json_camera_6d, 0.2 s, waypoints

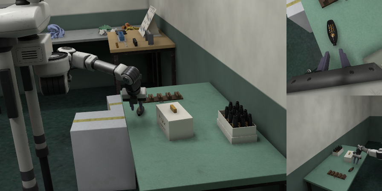R -31 58 1808, 11 65 75, 99 -3 -11, 30. Base. Camera 708, -6 -94 -33
{"arm": {"position": [-0.031, 0.058, 1.808], "rotation": [0.051, -0.756, 0.653, 0.993, -0.031, -0.113], "gripper": 0.030}, "base": [0.000, 0.000, 0.000]}

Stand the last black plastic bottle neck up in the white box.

{"arm": {"position": [-0.027, 0.072, 1.823], "rotation": [0.052, -0.756, 0.653, 0.993, -0.030, -0.114], "gripper": 0.030}, "base": [0.000, 0.000, 0.000]}
